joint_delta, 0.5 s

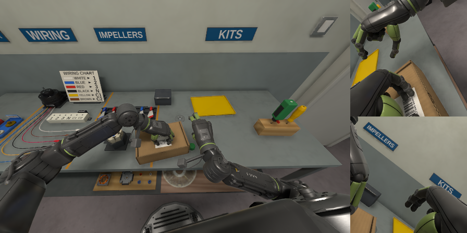R joints 7 42 -47 143 -43 -74 66, 418 -168 148, 74 -5 -67, 67 -4 74, 60, tips 15 9 124, 23 84 125, 6 84 125, -10 40 66, -21 39 60. L joints 61 27 -68 107 77 -68 -17, 396 -22 92, 1 0 -100, -4 100 0, 32, tips 15 -23 124, 24 -70 125, 7 -70 125, -9 -40 66, -21 -39 59. Torso joints 399. Base. Head -12 46. Camera 99 -17 569, 68 -14 -72, -21 -98 0

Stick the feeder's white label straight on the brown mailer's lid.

R500500500501499499499499t500501500i500500500r500500500l500500500 L530512523522535467518499t500500500i500499500m500499500r500500500l500500500 B500500500
